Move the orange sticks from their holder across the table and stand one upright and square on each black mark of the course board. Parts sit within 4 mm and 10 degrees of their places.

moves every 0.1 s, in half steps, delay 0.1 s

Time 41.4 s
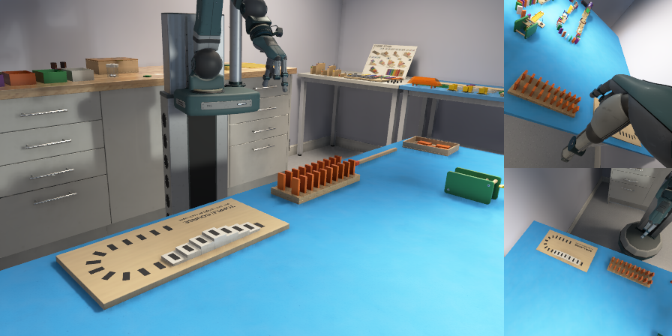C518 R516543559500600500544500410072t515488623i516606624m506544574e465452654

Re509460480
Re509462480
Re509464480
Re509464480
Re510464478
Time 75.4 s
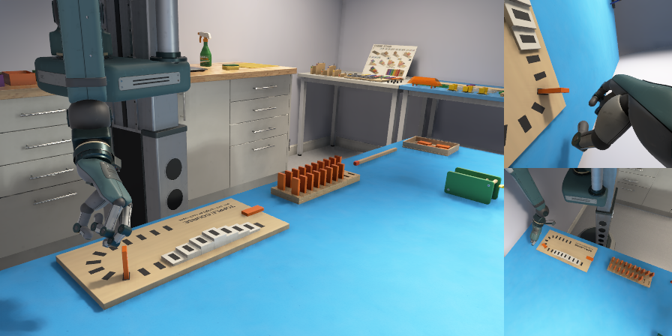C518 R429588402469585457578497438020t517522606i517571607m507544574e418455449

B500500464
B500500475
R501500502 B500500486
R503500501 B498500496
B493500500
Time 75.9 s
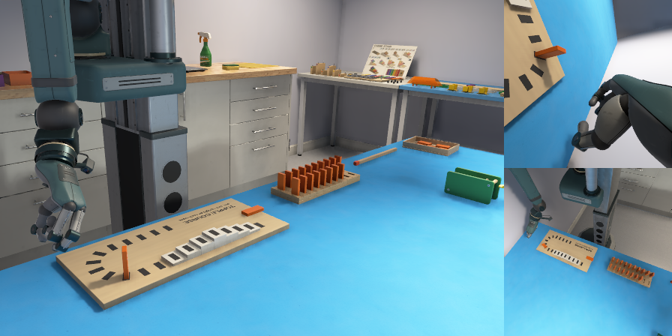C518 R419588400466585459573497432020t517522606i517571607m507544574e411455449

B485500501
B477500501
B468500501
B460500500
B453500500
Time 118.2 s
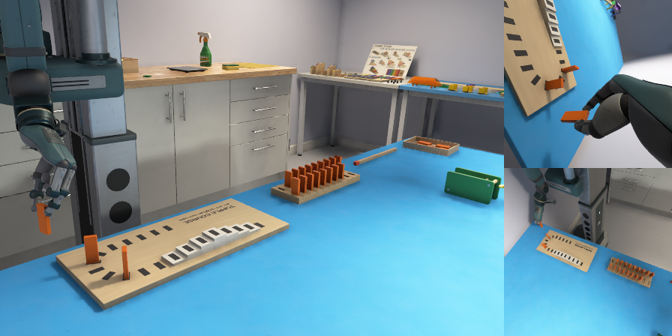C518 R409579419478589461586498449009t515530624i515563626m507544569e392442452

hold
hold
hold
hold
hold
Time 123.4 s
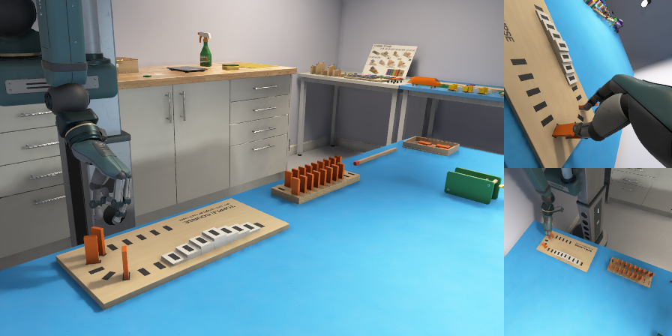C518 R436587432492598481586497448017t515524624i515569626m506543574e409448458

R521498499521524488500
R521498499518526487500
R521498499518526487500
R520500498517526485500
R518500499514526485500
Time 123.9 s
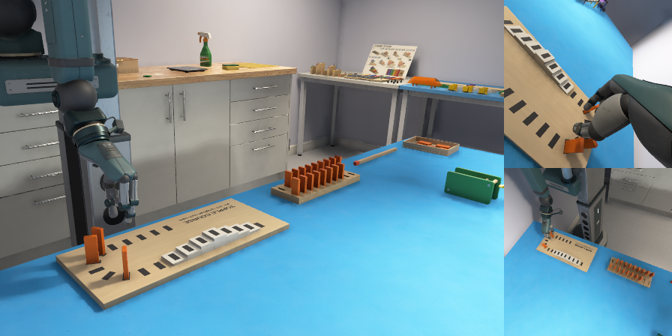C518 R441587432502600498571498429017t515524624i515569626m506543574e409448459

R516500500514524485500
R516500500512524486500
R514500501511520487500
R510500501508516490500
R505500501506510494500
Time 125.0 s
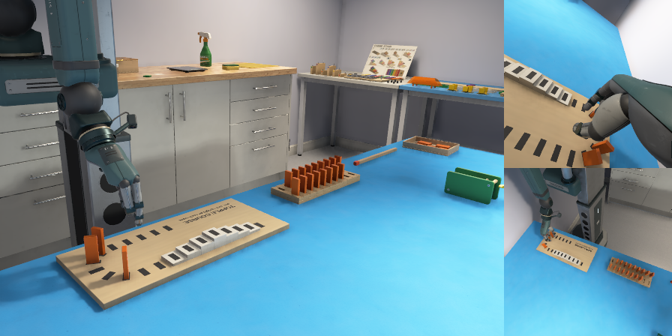C518 R446587433514599508556499417017t515524624i515569626m506543574e411449459

B484500504
B474500505
B466500507
B458500508
B451499511
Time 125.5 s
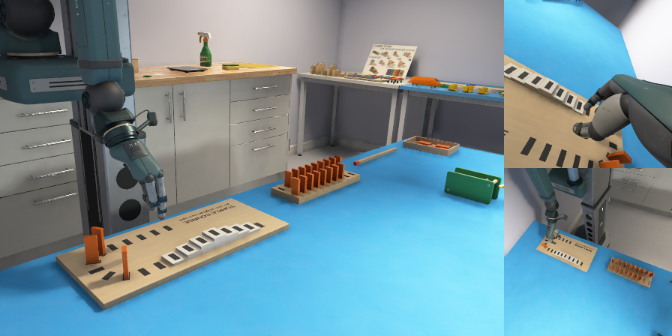C518 R461587445514599508558499418017t515524624i515569626m506543574e423449469

B444499512
B439499511
B434499511
B431499513
B429499513
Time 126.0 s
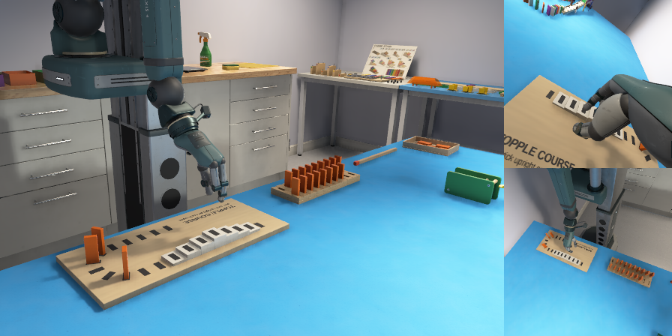C518 R491587470513599509562499421017t515524624i515569626m506543574e451449491

B428499513
B428499514
B429499514
B431499513
B435499512
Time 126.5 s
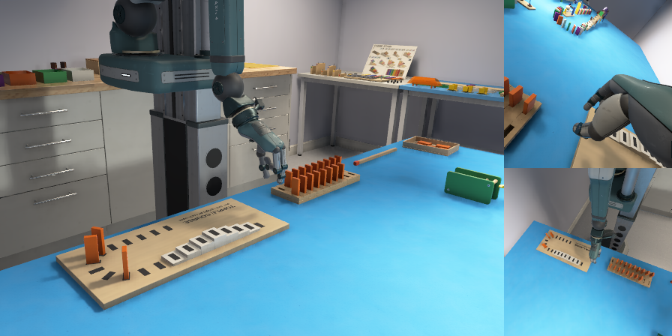C518 R520587497513599509565499424017t515524624i515569626m506543574e482449519

B440499511
B445500510
B451500509
B459500509
B467500508
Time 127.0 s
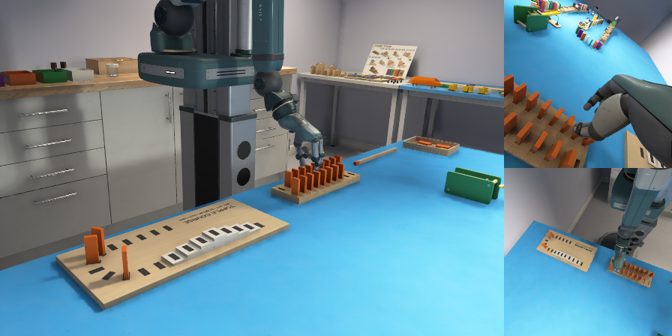C518 R543587521512599510568499427017t515524624i515569626m506543574e503449540

B476500505
B484500503
hold
hold
hold
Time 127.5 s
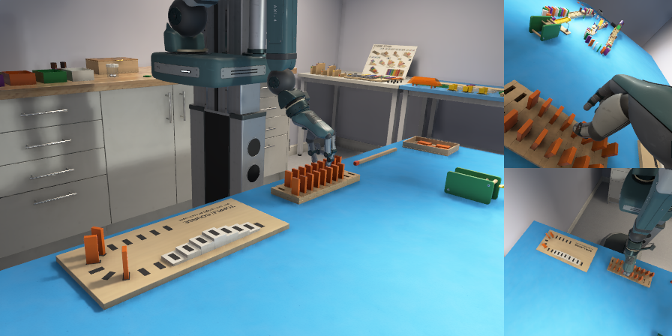C518 R547587525512599510569499427017t515524624i515569626m506543574e509449546

hold
hold
hold
hold
R496500498
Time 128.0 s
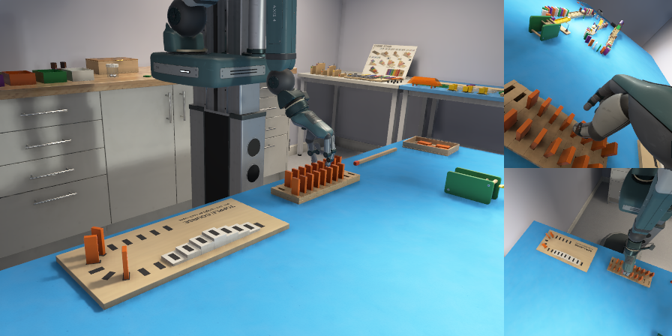C518 R548587525512599510569499427017t515524624i515569626m506543574e509449546

R491500493498500501500
R487500489497500502500
R484502489497500502500
R489518493
R496534498
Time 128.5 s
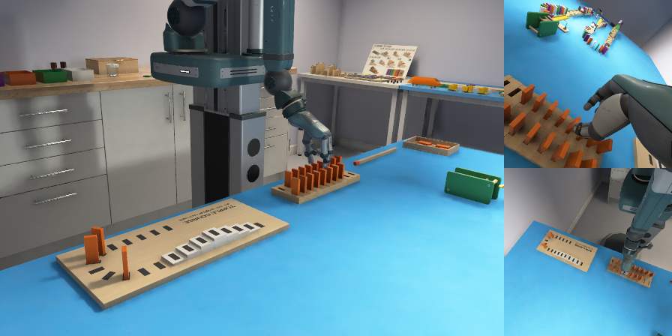C518 R545590523511599508569498427017t515524624i515569626m506543574e508450544

R500536500
R500530500
R500518500
R500510500
R498506501
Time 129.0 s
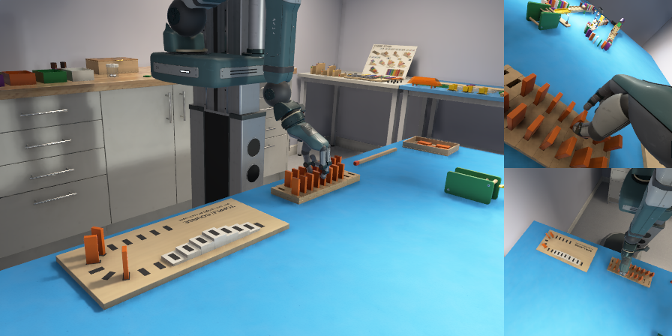C518 R545596523511599508569498427017t515524624i515569626m506543574e511456541

hold
hold
Rt500505500i500493500
hold
Rt500505500i500492499
Rt500505500i501492499
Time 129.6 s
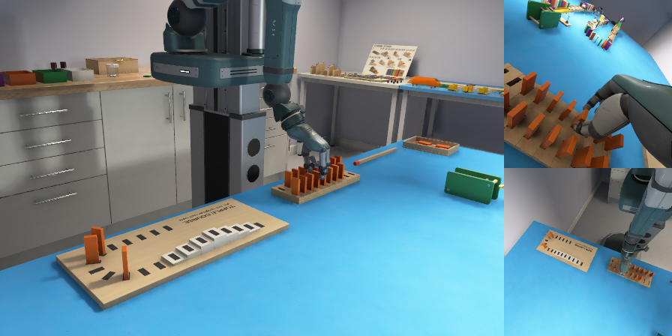C518 R545596523511599508569498427010t515528625i515563626m506543574e511457541

Rt500502499i501496499
Rt500504499i501495499m500500498
Rm500500497
Ri500496499m500500497
Rm500500497
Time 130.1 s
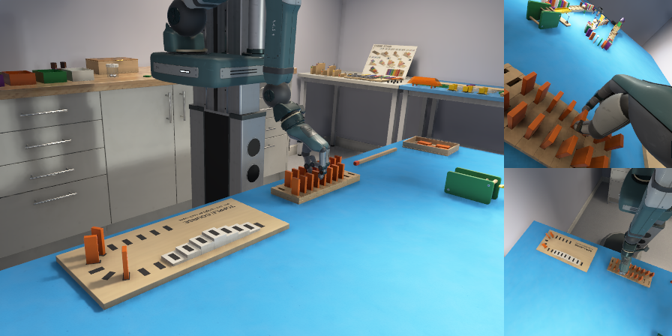C518 R545596523511599508569498427010t515528625i516561626m506544572e511457541

hold
Rm500500497
R500496500
R500484500
R500468500
R500438500
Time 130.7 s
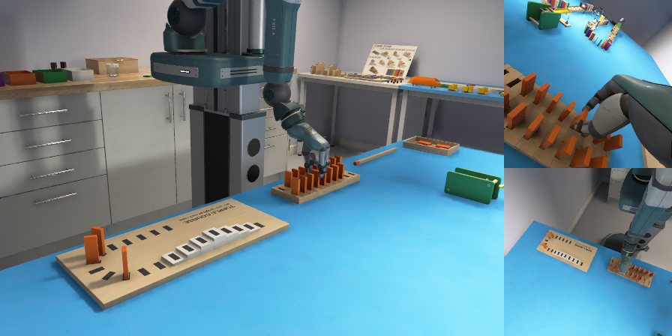C518 R545594523511599508569498427010t515528625i515561626m506544568e510454542

R499416498
R492430491501502502500
R484458481501506502500
R472482465500512500500
R460494449500516500500
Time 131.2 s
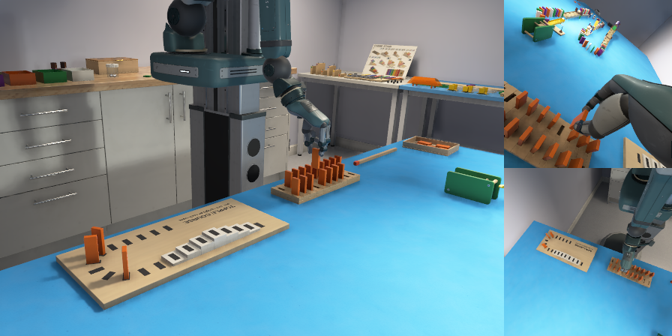C518 R543578520511599508566498425010t515528625i515561626m506544568e501441546

R442500434500522500500
R429500424500526500500
R418500421500528500500
R415500423498528501500
R413500424498528501500
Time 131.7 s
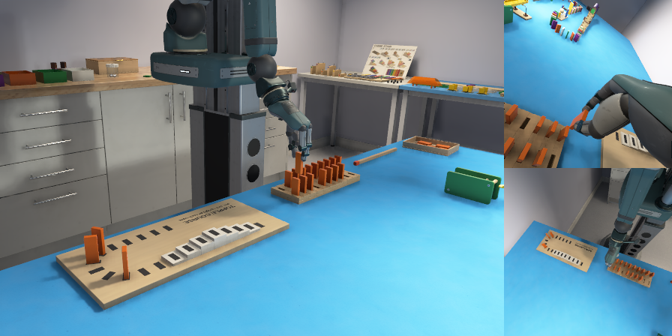C518 R524578500513599505546498411010t515528625i515561626m506544568e490441536

R412500422498528501500
R414500421501528502500
R415500420501526502500
R416500417498524501500
R416500417498524501500
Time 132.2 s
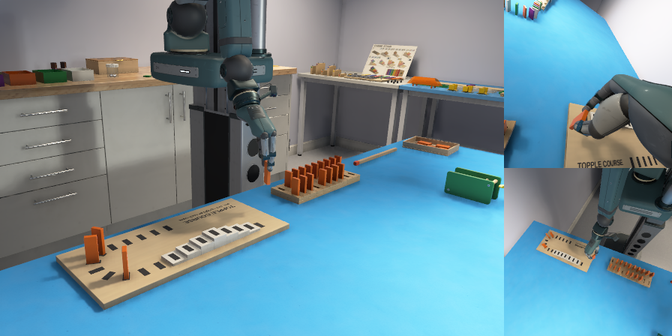C518 R506578482513599503526499403010t515528625i515561626m506544568e477442527

R415500420498524501500
R415500420498524501500
R416500422500522500500
R417498419500520500500
R417498419498520501500
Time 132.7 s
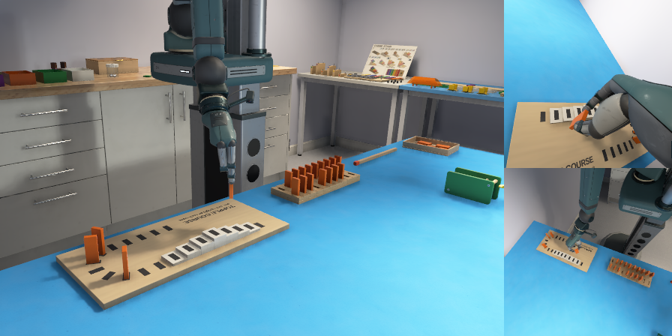C518 R483578459513599499503499400010t515528625i515561626m506544568e465445520

R416500422498518501500
R416500422498518501500
R418500421500516500500
R418498421500516500500
R416498422498516501500
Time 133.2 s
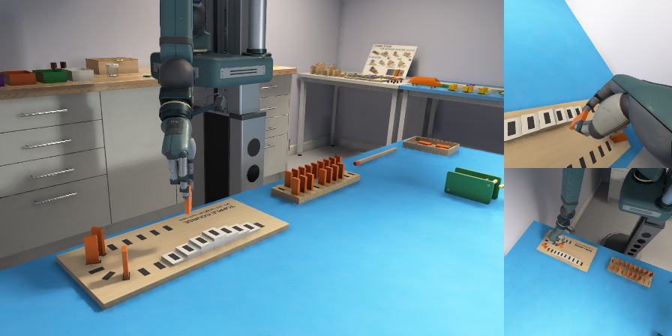C518 R465579440513599498489499401010t515528625i515561626m506544568e454452514

R417500424498514501500
R420500424498514501500
R424498427498512501500
R430498432498510501500
R443498448498508501500
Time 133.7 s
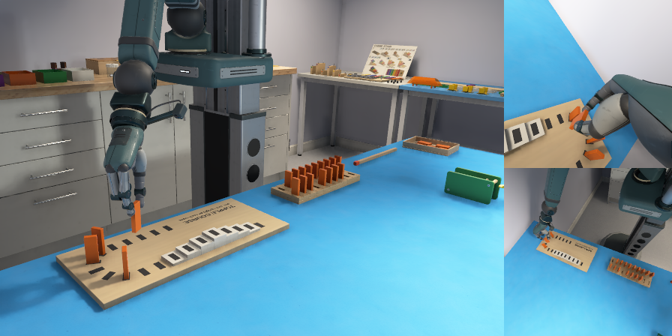C518 R444578417512599496476499403010t515528625i515561626m506544568e445462509

R459500462498506501500
R476500479
hold
hold
hold
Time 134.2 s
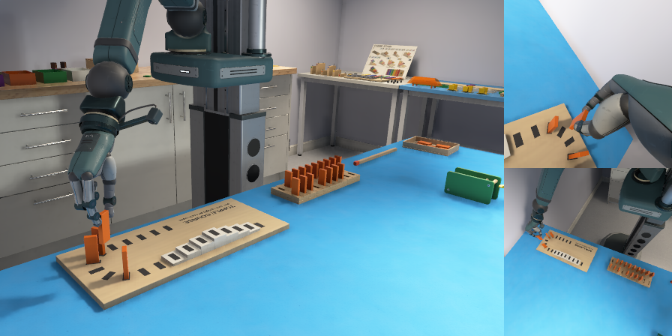C518 R438578412512599495473498404010t515528625i515561626m506544568e443466507

R500516500502502499500t501505499i500497499
R501536497503502498500
R501558497
R500568500
R499558503
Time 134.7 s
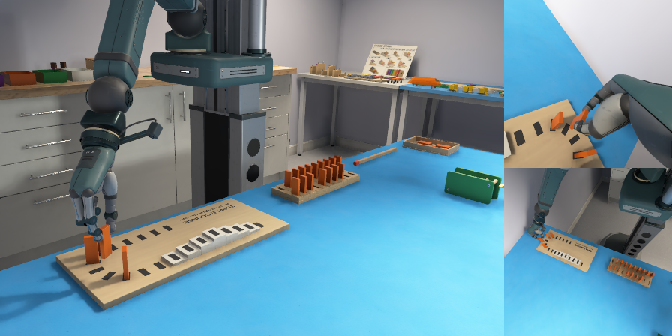C518 R438591412513599497473500404009t516528625i515562626m506544568e442475504

R498536501
R500520500
R500510500
hold
hold
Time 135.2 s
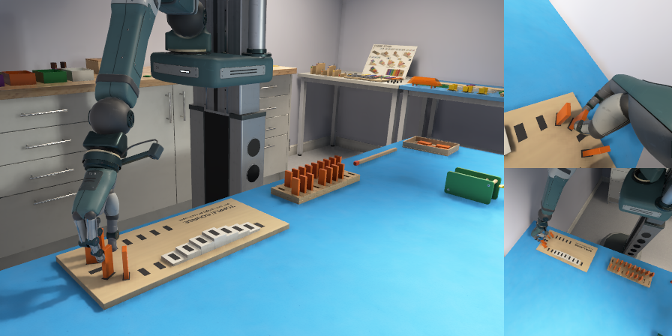C518 R438595412513599496473500404009t516528625i515562626m506544568e442479503

R500500500
hold
Rt500503499i500497499
Rt500501500i500499500
Rt500499500i500501500
Rt500497500i500503500
Rt500495500i500505500
Rt500495500i500507500m500500502
Rt500498500
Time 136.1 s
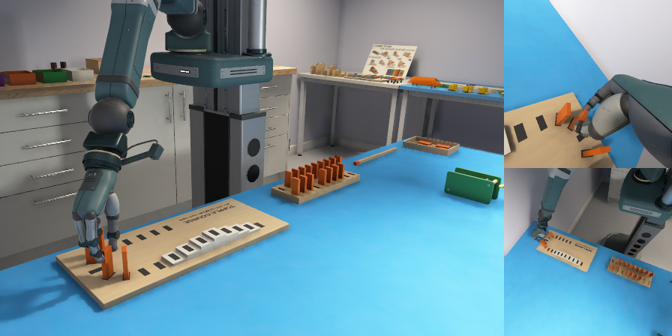C518 R438595412513599496473500404017t515524625i515567626m506544569e442480503

Ri500502500m500501503
R500498500t500501500m500500502
R500486500m500500502
R501472502m500500502
R508466509m500500502
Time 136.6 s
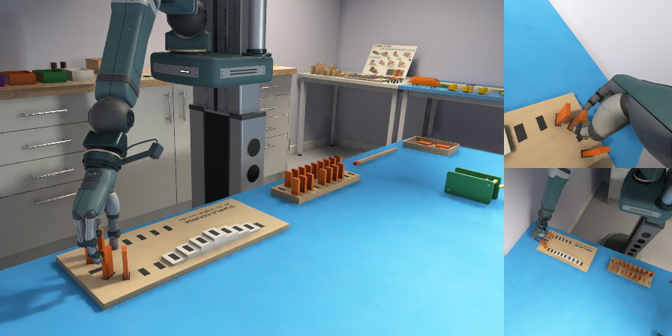C518 R438593412513599496473500404018t515524625i515570626m506544572e442477504

R516470519501500497500m500500502
R531484533500500496500
R545494545
R560500562499498494500
R572500574498498492500
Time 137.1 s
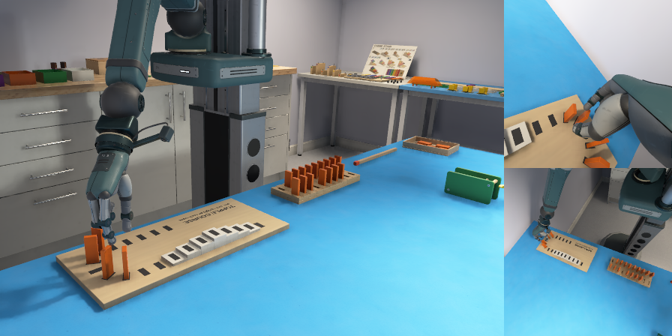C518 R448588422516599495473500404018t515524625i515570626m506544574e447467507

R578500580498498492500
R579500579498496492500
R579502579499496491500
R579502579499494491500
R580500580499494491500
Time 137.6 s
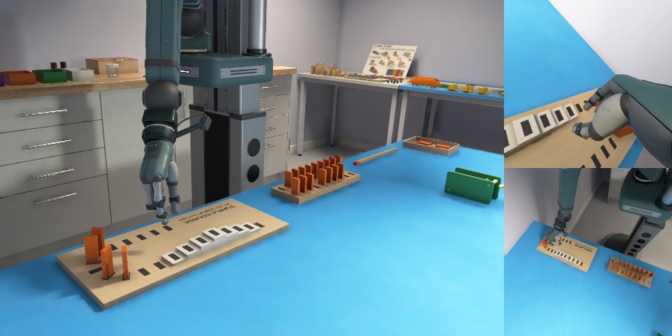C518 R465588441523597494476499403018t515524625i515569626m506544574e456458511

R582500579499492491500
R582502579498490492500
R581502578498490492500
R581500578499490491500
R582500579499488491500
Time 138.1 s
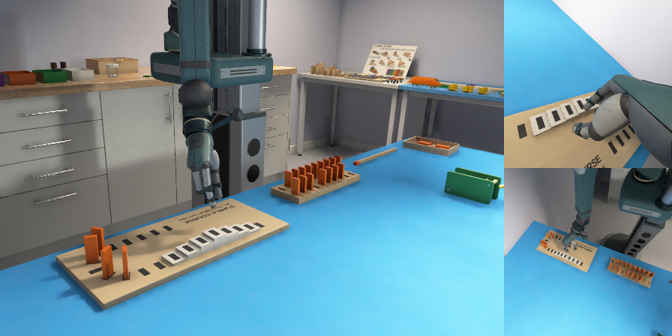C518 R486588462530595494483499401018t515524625i515569626m506544574e468454515

R583502581499486491500
R582502579499486491500
R582502579499484491500
R582500579499482491500
R584500575499482491500
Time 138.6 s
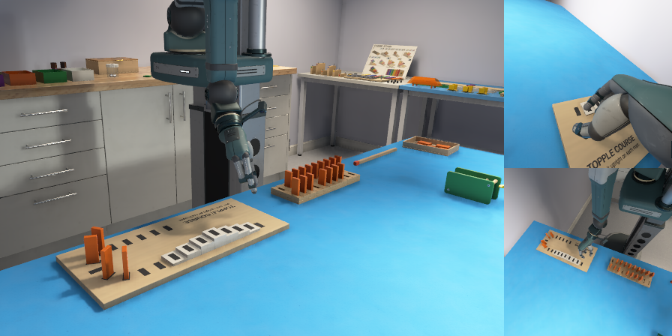C518 R508588485538592498498498400018t515524625i515569626m506544574e483453520

R589502571501482490500
R590502570502480492500
R590500572502478492500
R587500576501480490500
R584500578501480490500
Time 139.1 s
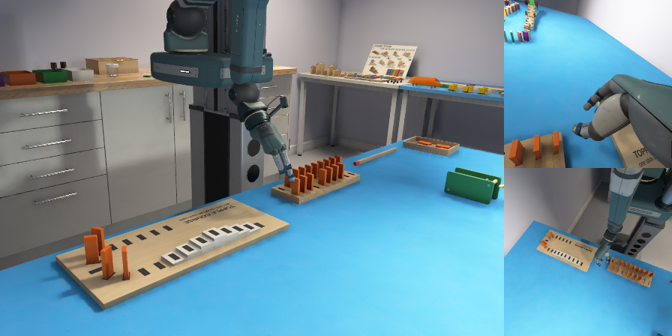C518 R530588503545589506516499401018t515524625i515569626m506544574e498455529

R579500581502478492500
R574500586502478492500
R566500584502480492500
R560500578502482492500
R549500564503486493500
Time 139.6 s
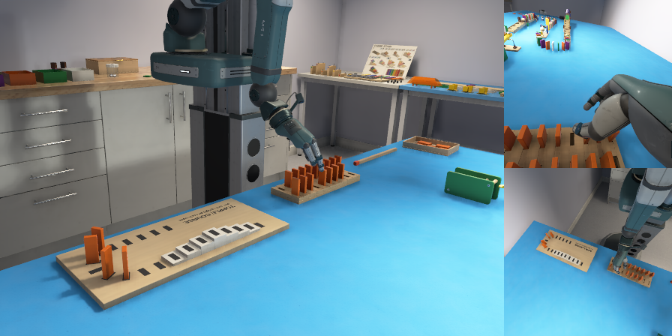C518 R547588523548586515532498405018t515524625i515569626m506544574e512457541

R538500545501490495500
R523500523501494497500
R511500510
hold
hold
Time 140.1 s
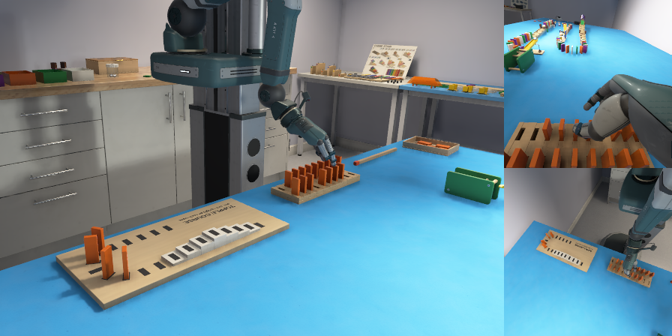C518 R553588531550585519538499408018t515524625i515569626m506544574e515458545

hold
hold
B501500504
B503500516
B505500533
B508500549
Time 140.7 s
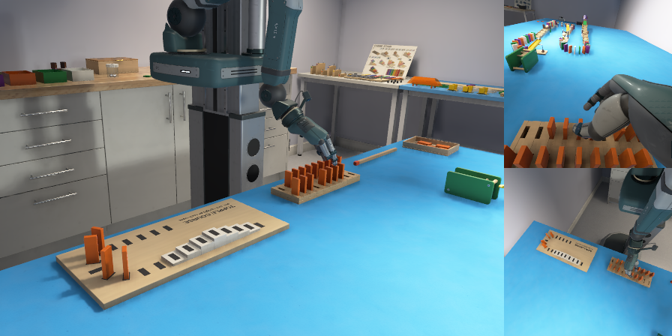C518 R555588534549585521542499409018t515524625i515569626m506544574e516458547

R501500502 B510501561
R499500503 B511501568
B512501569
B511501565
R500500500500500500500 B509501556
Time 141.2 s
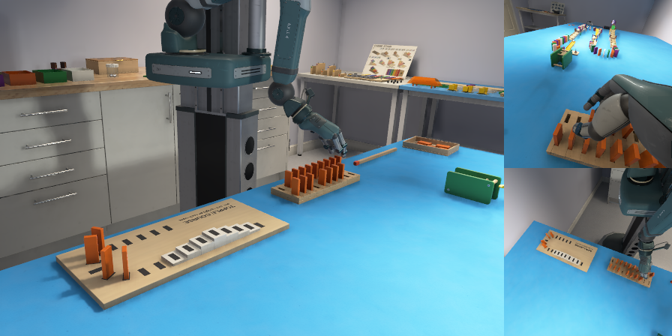C518 R565588556542584533564499423018t515524625i515569626m506544574e523458557

B507500543
R500500500 B505500527
hold
R499498498
hold
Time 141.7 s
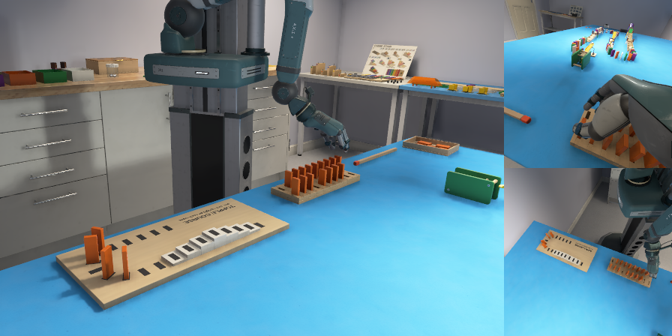C518 R566588561539585536569499428018t515524625i515569626m506544574e525458561

hold
R499514498
R499530498
R499534498
R499528498
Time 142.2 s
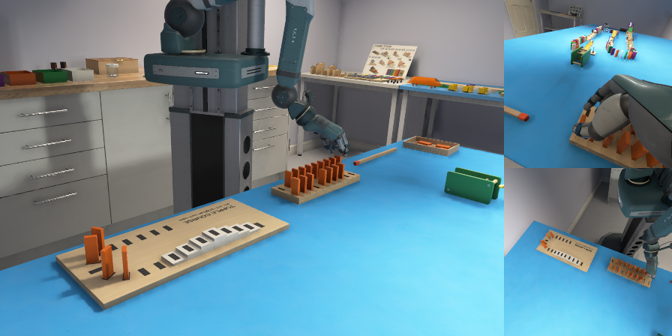C518 R566593561539585536569499428018t515524625i515569626m506544574e527463560

R499518498
R500512500
hold
hold
Rt500506500i500493500
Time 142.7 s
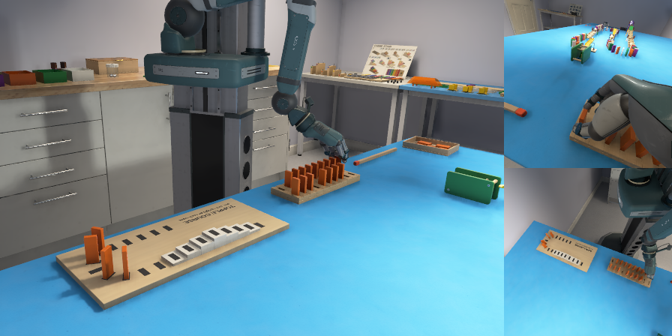C518 R566596561539585536569499428018t515524625i515569626m506544574e529466560

hold
Rt500506500i500493500
Rt500505500i501492500
Rt500502499i501495498
Rt500504499i501494498m500500498
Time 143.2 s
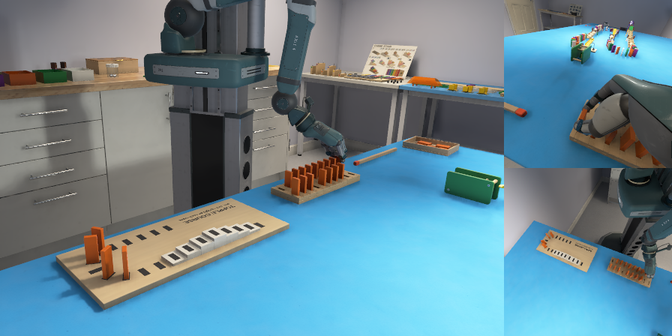C518 R566596561539585536569499428010t515528625i516562626m506544574e529466560

Ri500496498m500500497
Rm500500497
Rm500500497
hold
hold
R497486499
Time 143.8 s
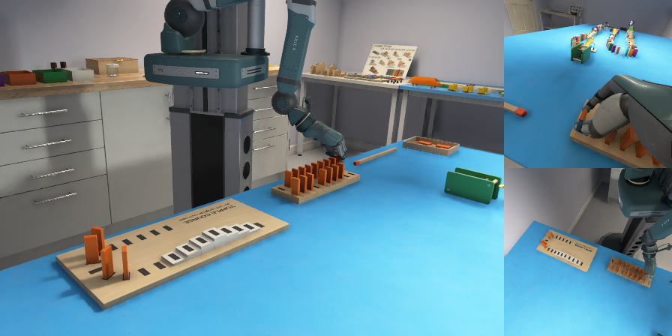C518 R566596561539585536569499428010t515528625i515562626m506544570e529466560

R497466499
R500436500m500500498
R500418500500500500500
R498430501
R498458501
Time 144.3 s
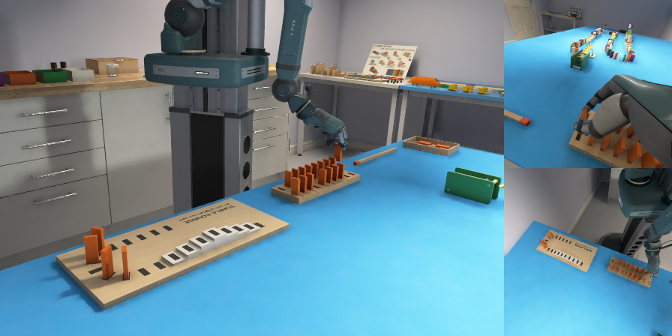C518 R566582561540585536569498427010t515528625i515562626m507544568e521450561

R501482502
hold
hold
hold
B499500497
B495500486
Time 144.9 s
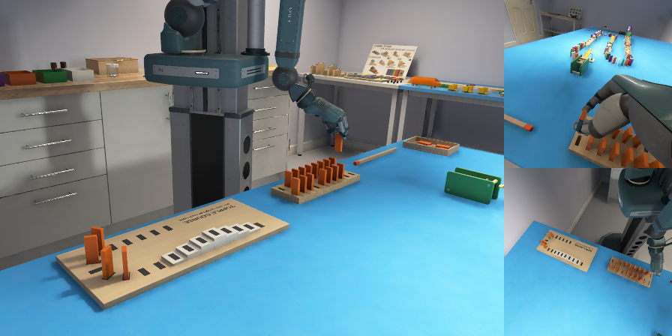C518 R566579561540585536569499427010t515528625i515562626m507544568e519448562

B489500470
R500500500 B483501455
R499500498 B479501442
B475501433
B473502428
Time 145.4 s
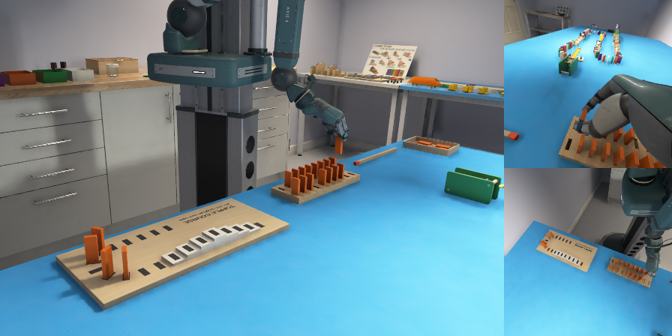C518 R564579552544585530558498418010t515528625i515562626m507544568e518448559

B472502425
B473502428
B476502434
B479501443
B483501456
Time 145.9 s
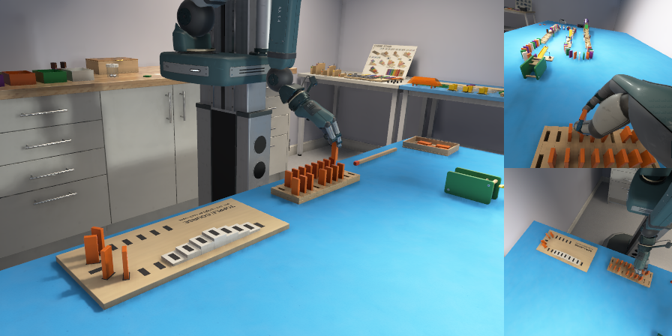C518 R557579537551585516533498406010t515528625i515562626m507544568e515448557

B488501470
B495500485
R500498500
hold
R501500502
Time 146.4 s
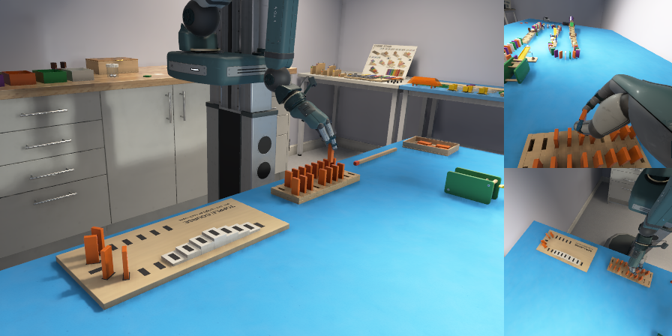C518 R555578534552585513528498404010t515528625i515562626m507544568e514448556

hold
hold
hold
R491500493500502500500
R482498485500506500500
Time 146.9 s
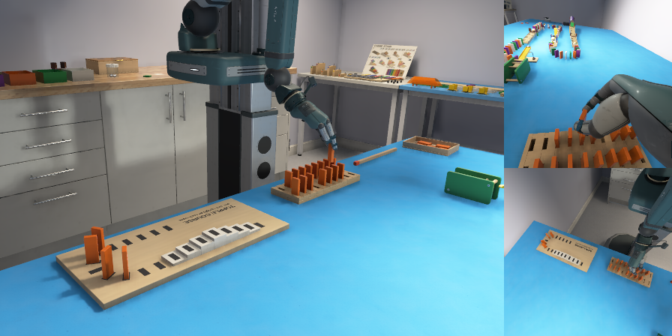C518 R555579534552585513528498404010t515528625i515562626m507544568e514448556

R467498471500512500500
R453500456500516500500
R441500440500520500500
R430500430500524500500
R422500428500526500500
